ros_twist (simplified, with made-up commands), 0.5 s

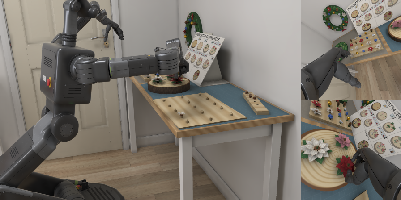R 634 -74 66, -1 -2 -100, 81 59 -2, 18, tips 17 24 107, 17 70 108, 6 43 74, -10 41 65, -22 40 58. L 477 395 264, 0 0 -100, -100 0 0, 96, tips 15 12 123, 21 -106 124, 4 -106 125, -13 -107 122, -28 -104 102. Base. Camera -377 -1479 501, 48 82 -30, 85 -52 -5

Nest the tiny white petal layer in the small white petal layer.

right_twist: {linear: {x: -0.017, y: -0.027, z: 0.034}, angular: {x: 0.00, y: 0.00, z: -0.02}}
right_gripper: {position: 0.017}
right_thumb: {thumb_x: 0.000, thumb_y: 0.000, thumb_z: 0.000}
right_index: {index_x: 0.000, index_y: 0.002, index_z: 0.000}
right_middle: {middle_x: 0.000, middle_y: 0.000, middle_z: 0.000}
right_ring: {ring_x: 0.000, ring_y: -0.002, ring_z: 0.000}
right_little: {little_x: 0.002, little_y: -0.002, little_z: 0.003}
left_twist: {linear: {x: 0.000, y: 0.000, z: 0.000}, angular: {x: 0.00, y: 0.00, z: 0.00}}
left_gripper: {position: 0.096}
left_thumb: {thumb_x: 0.000, thumb_y: 0.000, thumb_z: 0.000}
left_index: {index_x: 0.000, index_y: 0.000, index_z: 0.000}
left_middle: {middle_x: 0.000, middle_y: 0.000, middle_z: 0.000}
left_ring: {ring_x: 0.000, ring_y: 0.000, ring_z: 0.000}
left_little: {little_x: 0.000, little_y: 0.000, little_z: 0.000}
cmd_vel: {linear: {x: 0.000, y: 0.000}, angular: {z: 0.000}}
